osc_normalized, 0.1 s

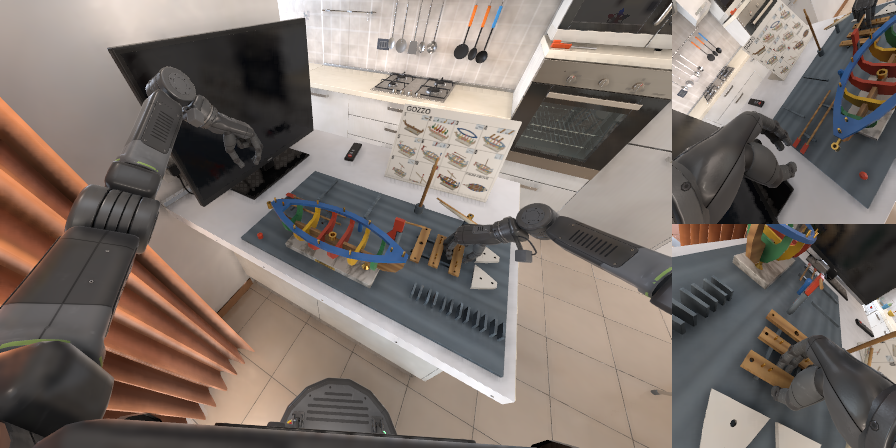R 484 -348 917, 0 0 -100, 45 89 0, 24, tips 15 27 125, 24 66 126, 6 67 126, -10 40 61, -21 39 55. L 638 288 1134, 0 0 -100, -59 81 0, 25, tips 15 -27 124, 24 -66 125, 6 -67 125, -10 -41 66, -21 -39 60. Base. Head 3 47. Camera 73 3 1486, 68 3 -73, 5 -100 0

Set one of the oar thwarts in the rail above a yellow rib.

[0.000, 0.004, 0.033, 0.000, 0.000, 0.000, 0.80, 0.000, 0.000, 0.000, 0.000, 0.000, 0.000, 0.000, 0.000, 0.000, 0.000, 0.000, 0.000, 0.000, 0.000, 0.000, 0.000, 0.000, 0.000, 0.000, 0.000, 0.000, 0.49, 0.000, 0.000, 0.000, 0.000, 0.000, 0.000, 0.000, 0.000, 0.000, 0.000, 0.000, 0.000, 0.000, 0.000, 0.000, 0.000, 0.000, 0.000, 0.000, 0.000]
